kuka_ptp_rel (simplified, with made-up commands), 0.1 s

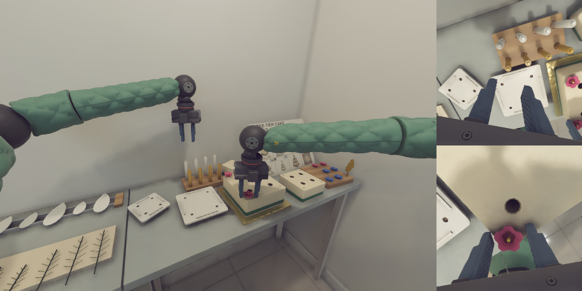R joints 110 38 -102 118 -76 83 -107, 650 -64 100, 0 0 -100, 9 -100 0, 44. L joints 112 40 -94 94 107 -99 54, 804 187 252, 0 0 -100, -1 -100 0, 34. Torso joints 467. Base. Head 4 20. Camera 156 8 467, 93 7 -35, 8 -100 0

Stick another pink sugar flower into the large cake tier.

R: PTP_REL {A1 0.58, A2 0.09, A3 0.72, A4 -0.25, A5 0.91, A6 0.84, A7 -0.24}
